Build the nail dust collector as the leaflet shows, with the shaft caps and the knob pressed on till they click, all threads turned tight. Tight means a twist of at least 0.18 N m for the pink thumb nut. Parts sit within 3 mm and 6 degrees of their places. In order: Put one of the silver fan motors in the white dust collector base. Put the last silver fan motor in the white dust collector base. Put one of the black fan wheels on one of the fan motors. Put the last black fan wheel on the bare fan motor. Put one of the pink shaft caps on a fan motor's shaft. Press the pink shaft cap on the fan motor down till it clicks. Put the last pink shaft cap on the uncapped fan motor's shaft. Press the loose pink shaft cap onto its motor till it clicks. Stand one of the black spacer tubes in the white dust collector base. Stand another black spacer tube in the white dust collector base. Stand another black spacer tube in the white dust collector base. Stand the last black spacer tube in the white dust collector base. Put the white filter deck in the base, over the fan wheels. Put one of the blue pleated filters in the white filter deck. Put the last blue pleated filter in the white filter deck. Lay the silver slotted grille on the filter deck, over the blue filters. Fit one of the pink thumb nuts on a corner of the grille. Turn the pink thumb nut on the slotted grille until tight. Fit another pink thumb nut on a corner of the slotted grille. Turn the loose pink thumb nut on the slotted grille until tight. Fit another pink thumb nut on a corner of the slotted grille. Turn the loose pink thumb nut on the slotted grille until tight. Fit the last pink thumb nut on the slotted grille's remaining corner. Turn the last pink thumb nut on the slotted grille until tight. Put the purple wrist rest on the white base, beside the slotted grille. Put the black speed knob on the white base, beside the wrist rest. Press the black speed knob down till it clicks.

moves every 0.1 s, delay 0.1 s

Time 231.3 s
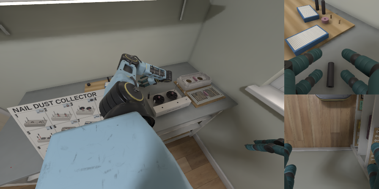C549 R586576253500600500470500595112t519434631i519566631m481566631r481434631e586532177 L498630401419547535539500592027t518522631i519478631m481478631r481522631e481566356 E572549

hold
hold
L499508498500501500500
L499516496500502499500
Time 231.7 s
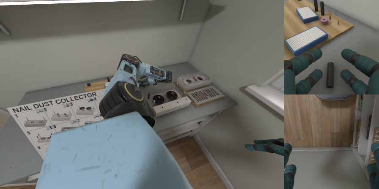C549 R586576253500600500470500595112t519434631i519566631m481566631r481434631e586532177 L498631401419547535540500592027t518522631i519478631m481478631r481523631e481566356 E572549

L499520496e507506499
L500518497
L500512498
hold
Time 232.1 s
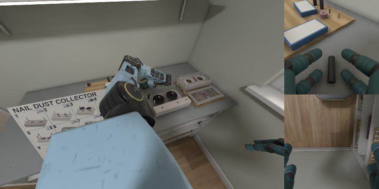C549 R586576253500600500470500595112t519434631i519566631m481566631r481434631e586532176 L498637400420547536541500591027t518522631i519478631m481478631r481523631e483568355 E572549

L499501499
Lt500495500i500505500m500505500r500494500
hold
Lt500495500i500505500m500505500r500494500
